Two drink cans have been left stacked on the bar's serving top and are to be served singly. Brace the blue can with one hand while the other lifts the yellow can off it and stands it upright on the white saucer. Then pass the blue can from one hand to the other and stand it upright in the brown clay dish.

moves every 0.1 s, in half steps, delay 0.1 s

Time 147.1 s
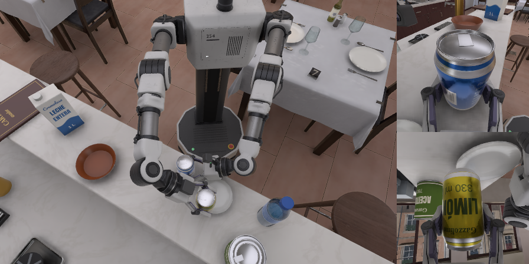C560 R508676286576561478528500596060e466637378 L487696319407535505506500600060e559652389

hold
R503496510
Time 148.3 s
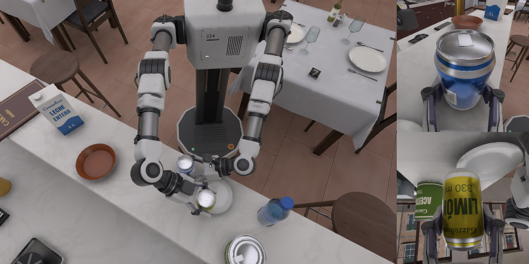C560 R508677286577560477528500596060e466636378 L487696319407535505506500600060e559652389

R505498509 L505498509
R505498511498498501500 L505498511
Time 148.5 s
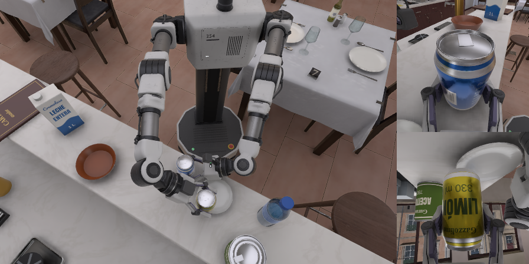C560 R508677286576561478528500596060e466637378 L487696319407535505506500600060e559652389

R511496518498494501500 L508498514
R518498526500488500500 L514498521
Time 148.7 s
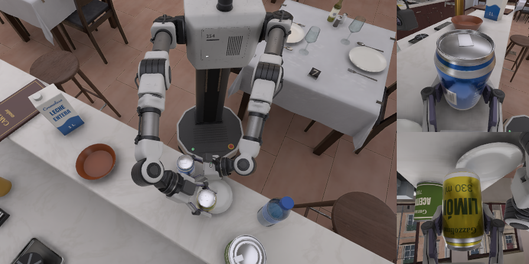C560 R508677286576561478528500596060e466636378 L487696319407535505506500600060e559651389

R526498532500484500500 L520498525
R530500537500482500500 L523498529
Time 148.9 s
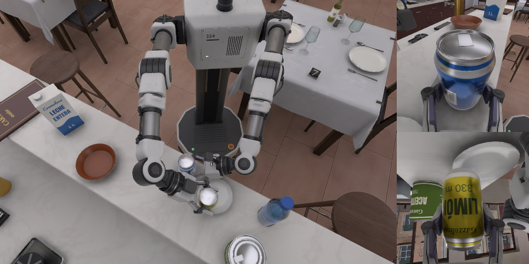C560 R509677287577561480526500597060e467636378 L488696320407535505506500600060e559648390

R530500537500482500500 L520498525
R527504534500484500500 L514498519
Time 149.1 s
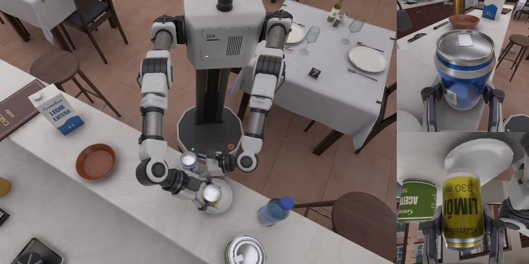C560 R513677291578561486518500598060e468635378 L490696323407535505505500600060e559643391

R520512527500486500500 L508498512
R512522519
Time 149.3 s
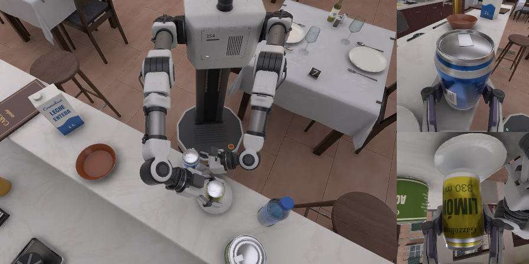C560 R515678294579561490512500599060e469635378 L492696324407535505506500600060e559641391

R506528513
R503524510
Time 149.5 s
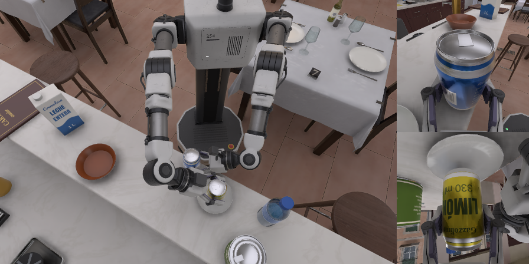C560 R517680295579561493508500600060e470635378 L492696325407535505506500600060e559640391

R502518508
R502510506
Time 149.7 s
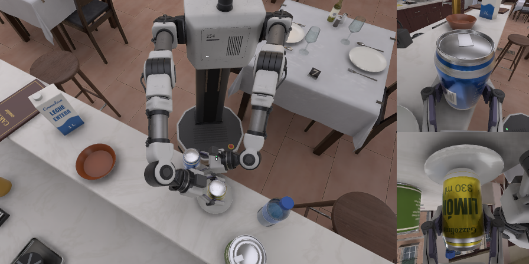C560 R517683296579561493508500600060e470636378 L492696325407535505506500600060e559640391

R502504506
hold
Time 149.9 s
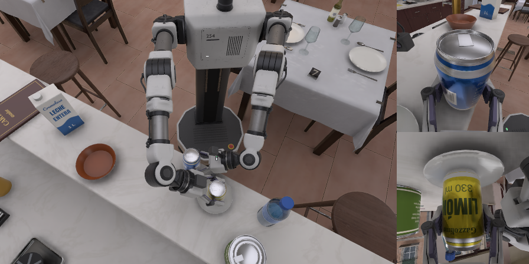C560 R517684296579561493509500600060e470636378 L492696325407535505506500600060e559640391

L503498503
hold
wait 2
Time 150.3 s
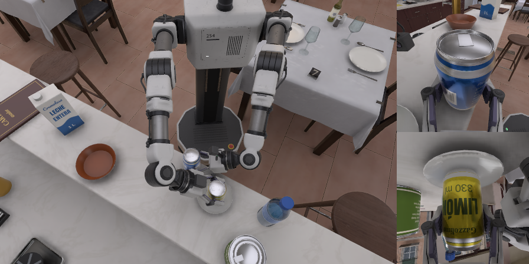C560 R517684296579561493509500600060e470636378 L492696325407535505506500600060e559641391

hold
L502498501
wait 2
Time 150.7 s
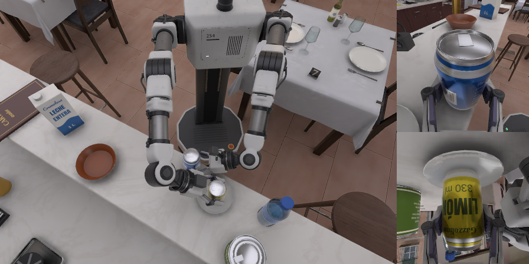C560 R517684296579561493509500600060e470636378 L492696325407535505506500600060e559641391

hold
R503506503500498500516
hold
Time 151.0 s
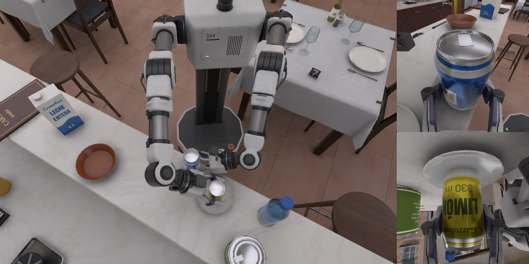C560 R517684296579561493509500600060e470636378 L492696324407535505506500600060e559641391

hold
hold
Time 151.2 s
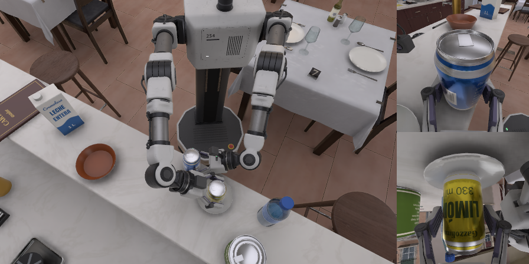C560 R517685296579561494508500600076e470638377 L492696324407535505506500600060e559641391

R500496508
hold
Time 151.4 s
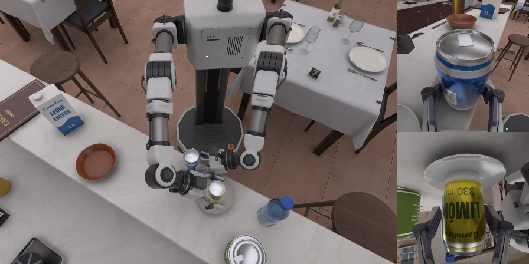C560 R517685296579560494508500600076e470638377 L492696324407535505506500600060e559641391

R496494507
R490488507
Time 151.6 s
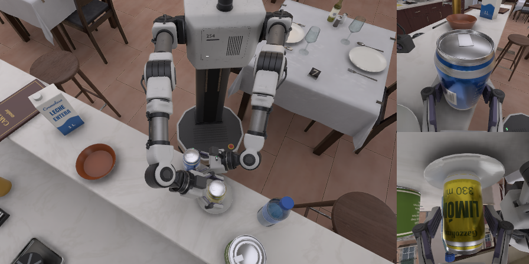C560 R517685296579560494508500600076e470638378 L492696324407535505506500600060e559641391

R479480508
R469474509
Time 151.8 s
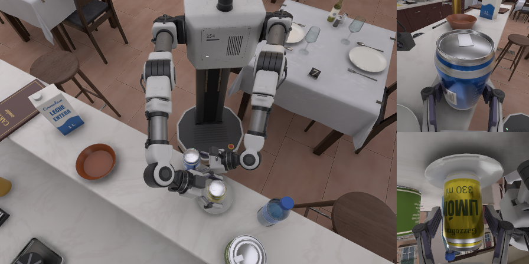C560 R516684296579560494508500600076e469637378 L492696324407535505506500600060e559641391

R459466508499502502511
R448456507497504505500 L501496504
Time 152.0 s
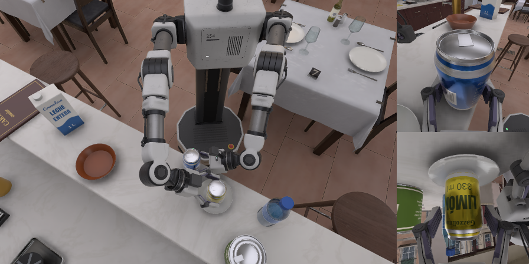C560 R513682296579560494508500600076e467635378 L492696324407535505506500600060e559641391

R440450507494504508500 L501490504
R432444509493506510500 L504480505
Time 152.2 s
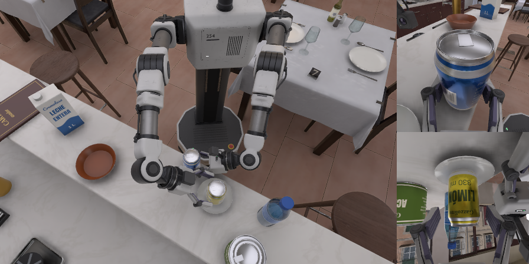C560 R509679296579561493509500600080e464631380 L492696324407535505506500600060e559641391

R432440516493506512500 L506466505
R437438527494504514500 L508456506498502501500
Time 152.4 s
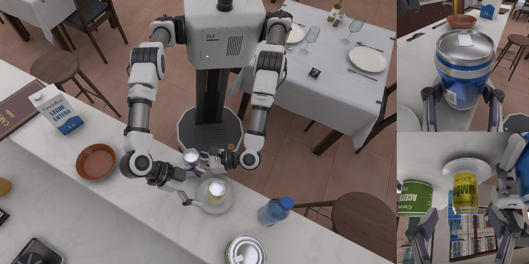C560 R499672296576564489511504599087e460626382 L492694324407536506506500600060e559640392

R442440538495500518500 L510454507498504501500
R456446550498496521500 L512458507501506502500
